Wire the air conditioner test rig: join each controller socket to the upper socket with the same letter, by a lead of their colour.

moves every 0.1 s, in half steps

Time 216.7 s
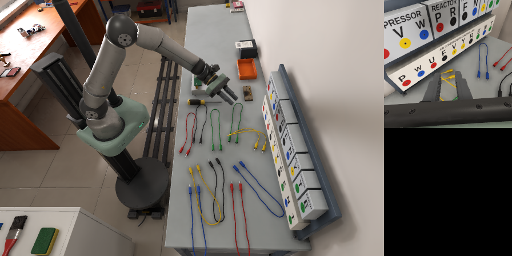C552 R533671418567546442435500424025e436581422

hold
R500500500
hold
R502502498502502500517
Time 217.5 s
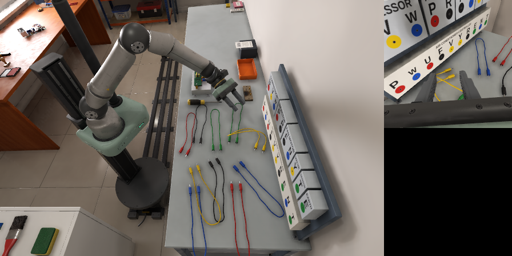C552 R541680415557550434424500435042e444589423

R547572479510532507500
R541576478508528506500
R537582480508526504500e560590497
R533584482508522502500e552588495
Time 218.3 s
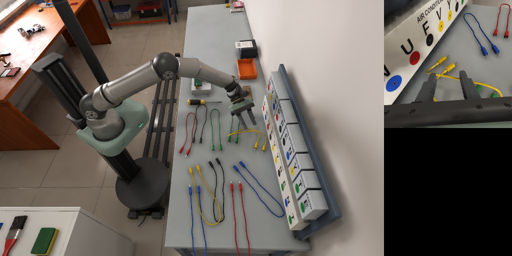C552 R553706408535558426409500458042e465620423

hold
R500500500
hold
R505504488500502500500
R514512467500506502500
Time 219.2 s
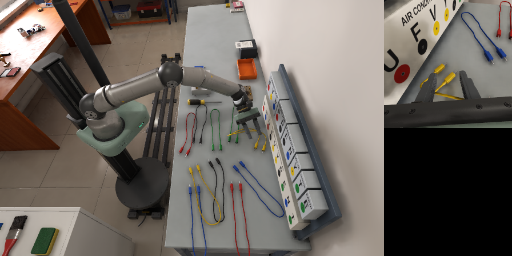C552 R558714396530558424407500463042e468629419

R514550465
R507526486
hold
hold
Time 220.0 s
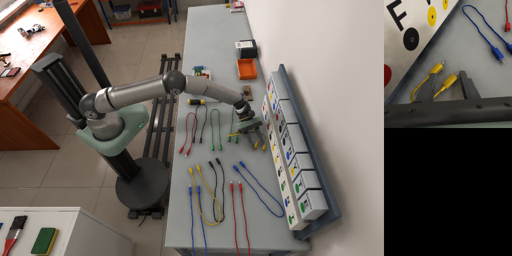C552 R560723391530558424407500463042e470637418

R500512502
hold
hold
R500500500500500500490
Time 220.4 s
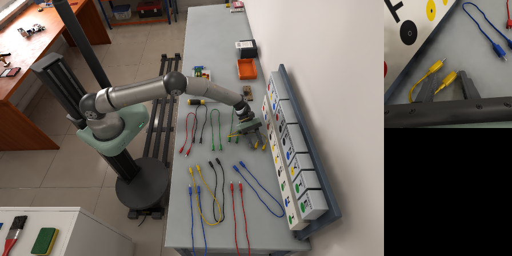C552 R560725392530558424407500463042e471638418

R500500500500500500490
R500500500500500500490
R500500500500500500490
R500500500500500500490
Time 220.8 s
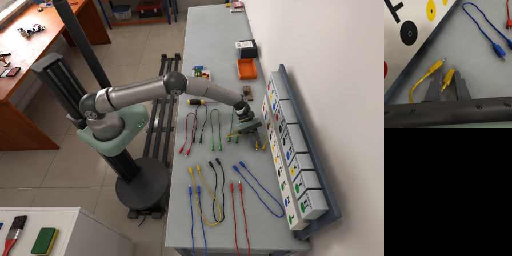C552 R560724392530558424407500463021e471638418

R500500500500500500490
R500500498500500500494
R500500498500500500494
R500500500500500500494
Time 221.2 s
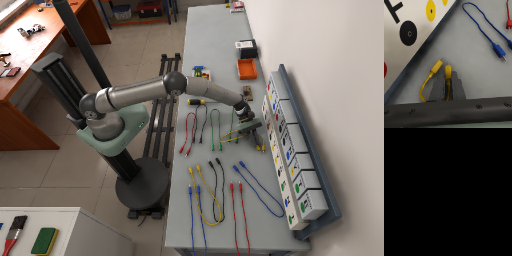C552 R560725391530558424407500463011e471638418

R500500500500500500495
R500500500500500500495
R500500500500500500495
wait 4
R482482507
R463460514500498500500e486436495
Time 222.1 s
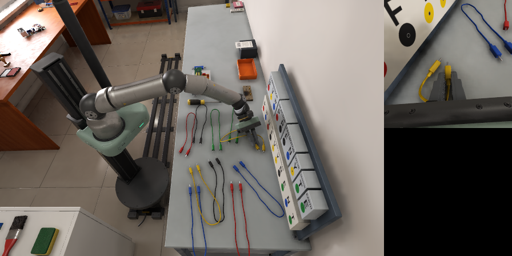C552 R557722392530558424407500463011e470636418

R449436525500488500500e470398492
R444424531500476500500
R446416535500464500500
R452418537500458500500
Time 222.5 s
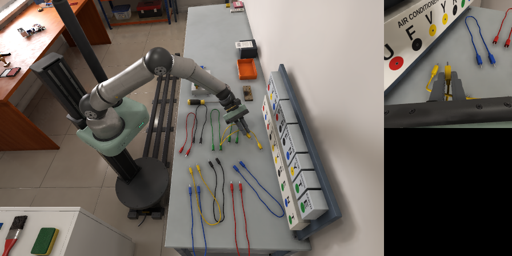C552 R547707398543557431415500447011e461610418

R462422538500454502500
R468424540500452502500
R478428539502450500500
R486430539502448500500
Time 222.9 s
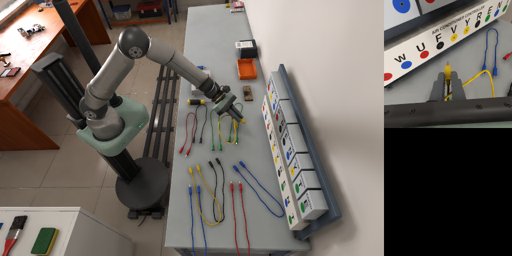C552 R539688408568558454444500417011e445589415

R496432540500448500500
R506434540500448500500
R524438539500448500500
R542444536500450500500
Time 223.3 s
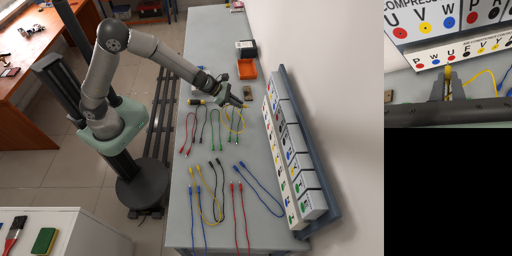C552 R542674417580558484480500402011e432579410

R571454528500462500500
R593468519502476500500
R586484511502488500500
R558494503500496500500
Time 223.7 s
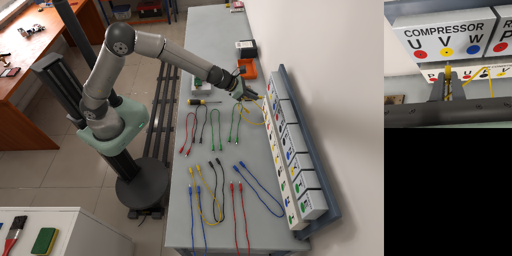C552 R559669421581558497496501400011e437582411

R528498500
R510500499
hold
hold
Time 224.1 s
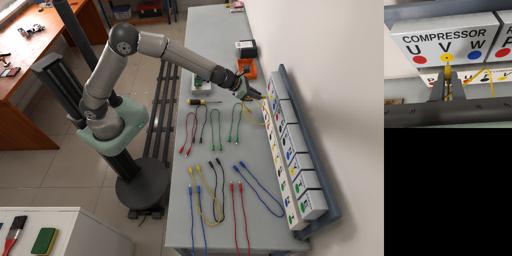C552 R561668420581558497496500400011e439584413

hold
hold
hold
R502500500
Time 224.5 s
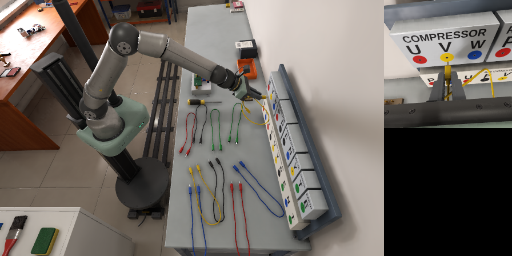C552 R561669420581558497496500400011e439584413

R508500500
R512500503
R512500501
R510500499
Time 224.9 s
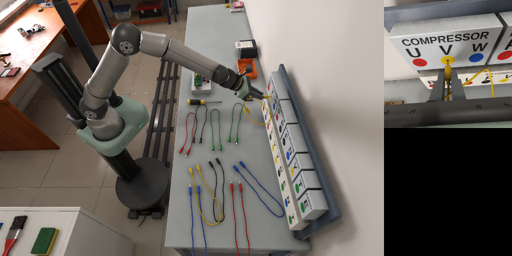C552 R564669421581558497496500400011e440585415

R510498499
R512498499
R512500499
R512500499
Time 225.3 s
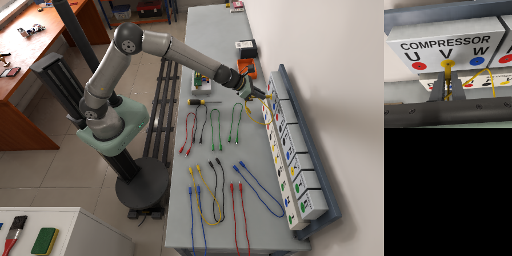C552 R566669420581558497496500400011e442586417

R514500499
R514500499
R516500499
R518500499
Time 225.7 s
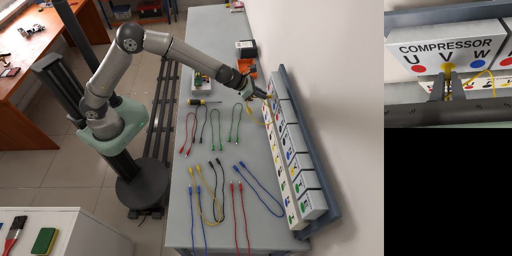C552 R568669420581559497496500400011e443587420

R516500499
hold
R514500501
hold
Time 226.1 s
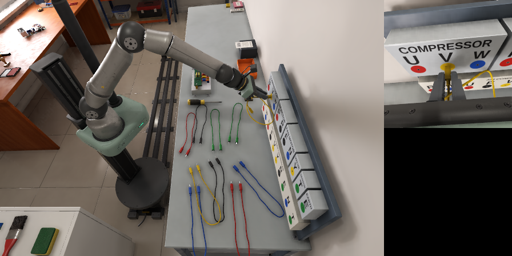C552 R568669420581559497496500400011e443588422

hold
hold
hold
R508500500
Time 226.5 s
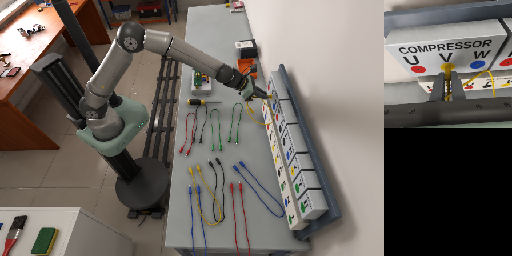C552 R568669420581559497496500400010e443588422

R502500500500500498514
hold
hold
hold
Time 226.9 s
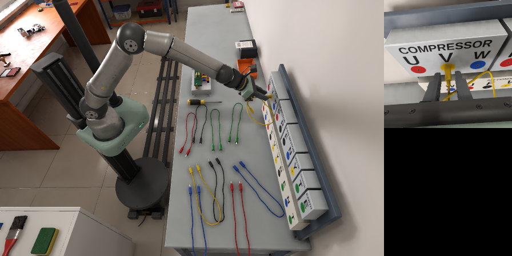C552 R568669420581558497496500400024e443587419

hold
hold
R488492501
R476484501
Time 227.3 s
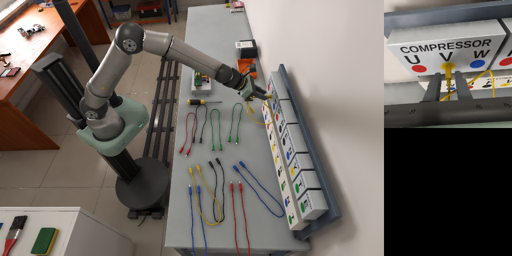C552 R566667420581558497496500400024e442587419

R462472500
R450470499
R436474496500494498500
R426484490500488498500
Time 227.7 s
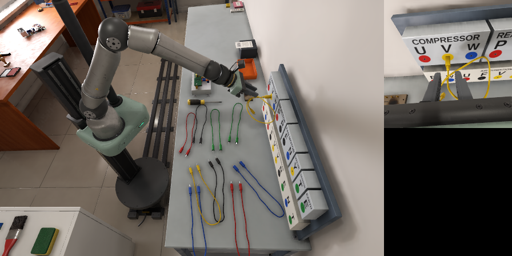C552 R556662420582558498498500400024e433579412

R435488482500482496500
R445488485500478496500
R453488479500478496500
R455490477502476494500
